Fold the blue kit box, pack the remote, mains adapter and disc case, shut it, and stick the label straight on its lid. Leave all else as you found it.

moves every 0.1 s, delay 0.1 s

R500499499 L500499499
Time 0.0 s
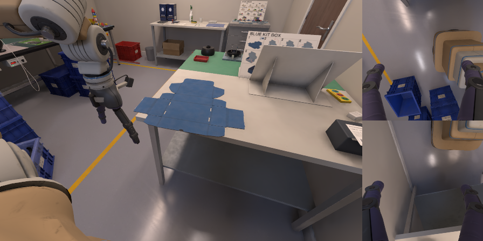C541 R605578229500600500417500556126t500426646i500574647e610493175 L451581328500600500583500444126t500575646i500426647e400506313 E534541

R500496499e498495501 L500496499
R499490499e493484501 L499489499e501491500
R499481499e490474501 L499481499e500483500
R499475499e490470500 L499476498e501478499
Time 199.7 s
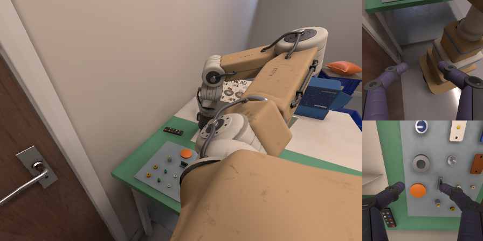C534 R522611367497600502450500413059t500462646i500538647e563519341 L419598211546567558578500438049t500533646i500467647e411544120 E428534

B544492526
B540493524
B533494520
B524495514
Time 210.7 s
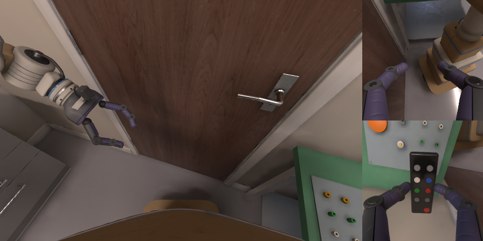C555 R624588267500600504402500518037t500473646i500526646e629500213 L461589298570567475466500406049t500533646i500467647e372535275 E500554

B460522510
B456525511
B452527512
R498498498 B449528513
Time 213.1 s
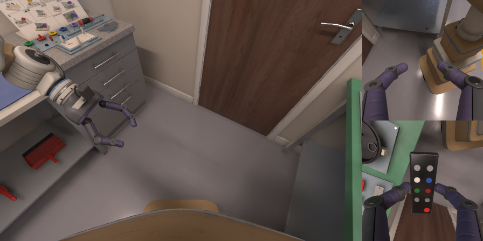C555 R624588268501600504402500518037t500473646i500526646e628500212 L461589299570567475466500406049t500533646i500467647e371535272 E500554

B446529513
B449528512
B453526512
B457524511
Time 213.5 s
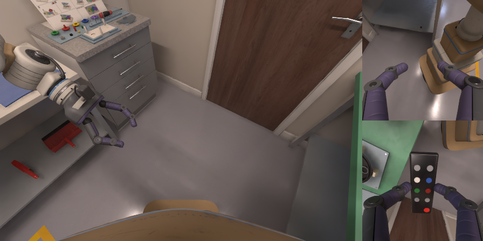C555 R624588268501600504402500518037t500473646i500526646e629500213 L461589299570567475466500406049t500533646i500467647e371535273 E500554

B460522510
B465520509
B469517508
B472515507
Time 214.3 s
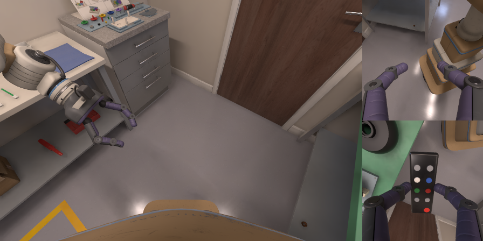C555 R624588268501600504402500518037t500473646i500526646e630500215 L461589299570567475466500406049t500533646i500467647e372535276 E500554

B494503501
hold
B497499501
B494496501
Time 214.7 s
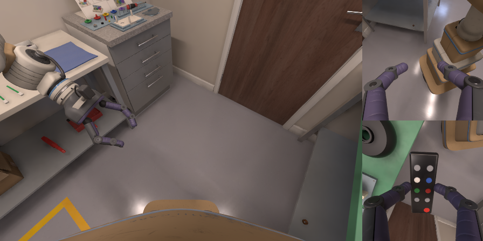C555 R624588268501600504402500518037t500473646i500526646e630500214 L461589299570567475466500406049t500533646i500467647e373535275 E500554

B491493501
B487490501
B483488501
B480486501
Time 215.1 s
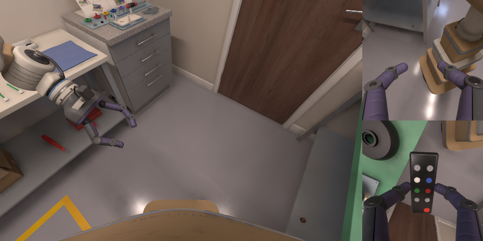C555 R624588268501600504402500518037t500473646i500526646e630500214 L461589298570567475466500406049t500533646i500467647e372535275 E500554

B476483502
B473481502
B469479503
B466476503
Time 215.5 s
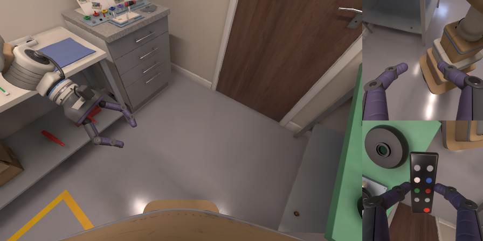C555 R624588268501600504402500518037t500473646i500526646e630500214 L461589298570567475466500406049t500533646i500467647e372535275 E500554

B464474503
B461472503
B457470504
B455469504
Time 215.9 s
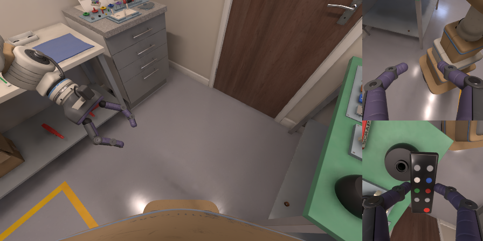C555 R624588268501600504402500518037t500473646i500526646e632500212 L461589298570567475466500406049t500533646i500467647e374535272 E500554

B453467504
B450465504
B449465504
B446462505
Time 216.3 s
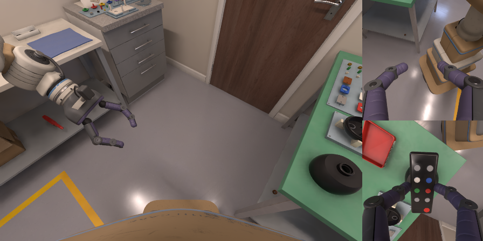C555 R624588268501600504402500518037t500473646i500526646e632500211 L461589298570567475466500406049t500533646i500467647e374535272 E500554

B446461505
B444460505
B442460505
B442460505
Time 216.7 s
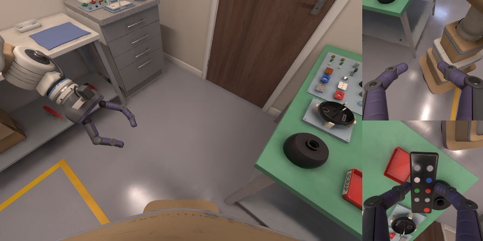C555 R624588268501600504402500518037t500473646i500526646e632500211 L461589298570567475466500406049t500533646i500467647e374535272 E500554

B441459505
B441458505
B439457505
B440458505
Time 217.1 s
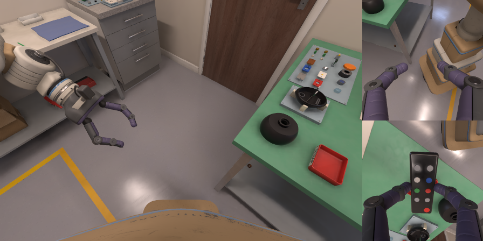C555 R624588268501600504402500518037t500473646i500526646e632500211 L461589298570567475466500406049t500533646i500467647e375535272 E500554

B440458505
B441459505
B441459505
B442459505
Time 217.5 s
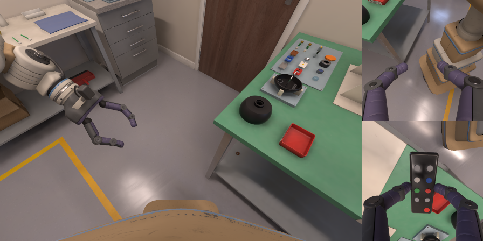C555 R624588268501600504402500518037t500473646i500526646e630500214 L461589299570567475466500406049t500533646i500467647e372535276 E500554

B443459505
B444460505
B444461505
B446462505
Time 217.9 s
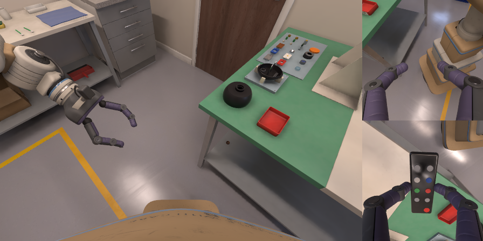C555 R624588268500600504402500518037t500473646i500526646e630500214 L461589299570567475466500406049t500533646i500467647e372535276 E500554

B449464504
B451465504
B453467504
B456469504
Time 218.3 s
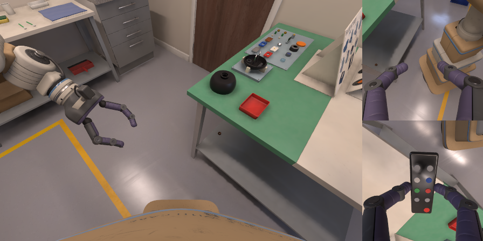C555 R624588268500600504402500518037t500473646i500526646e630500215 L461589299570567475466500406049t500533646i500467647e372535276 E500554

B458471504
B461473503
B463474503
B466476503
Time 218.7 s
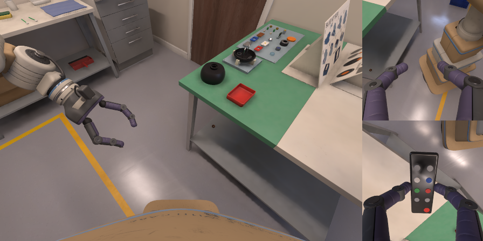C555 R624588268501600504402500518037t500473646i500526646e631500213 L461589299570567475466500406049t500533646i500467647e374535274 E500554

B470479503
B473481502
B476483502
B479485502
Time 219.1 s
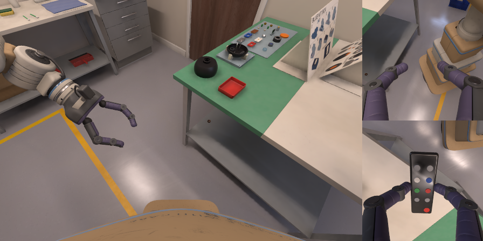C555 R624588268501600504402500518037t500473646i500526646e630500215 L461589299570567475466500406049t500533646i500467647e372535276 E500554

B483488502
B487491501
B491494501
B494496500
